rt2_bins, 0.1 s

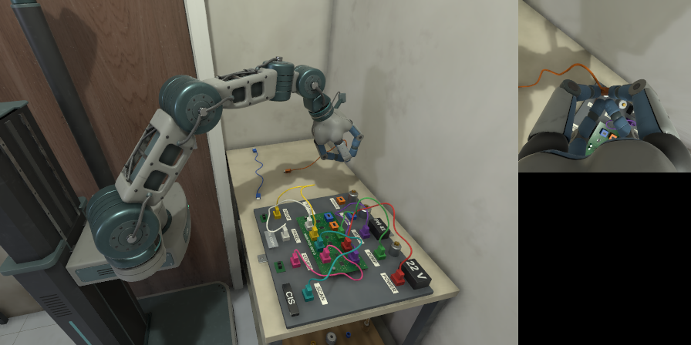R 658 12 157, 50 0 -86, -11 -99 -6, 11, tips 0 -20 156, 19 0 156, 0 10 152, -10 0 152. Base. Camera 295 -598 562, 14 82 -56, 98 -20 -5

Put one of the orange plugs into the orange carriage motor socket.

0 122 123 117 141 130 105 255 128 128 128 128 128 128 128 128 128 128 128 128 128 128 128
